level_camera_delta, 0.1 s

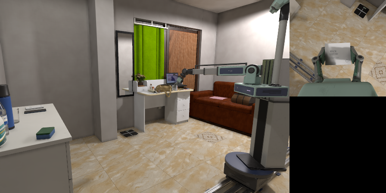R 374 244 2128, -55 82 19, 33 1 94, 65. Base. Camera 1212, 0 17 99, 100 0 0

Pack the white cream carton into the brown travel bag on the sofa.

R500500500500500500498 B463474482
